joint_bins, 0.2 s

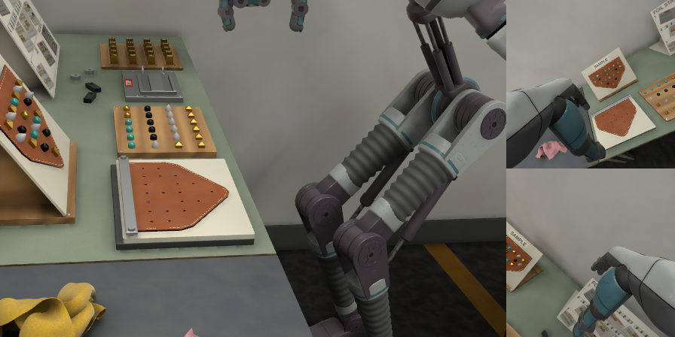R joints 109 36 -39 104 54 -111 43, 773 -186 1200, 0 0 -100, 100 0 0, 119, tips 21 -14 152, 30 130 154, 6 130 155. L joints 65 71 -2 131 77 -96 32, 566 377 1104, 0 1 -100, -99 16 0, 59, tips 22 -1 153, 21 -107 154, 8 -55 93. Torso joints 374. Camera 1036 1355 1357, -40 -82 -42, -91 41 8

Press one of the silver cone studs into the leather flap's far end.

128 128 128 128 128 128 128 255 128 128 128 128 128 128 128 128 128 145 116 108 131 127 126 124 98 128 123 128 129 133 119 128 128 128 128
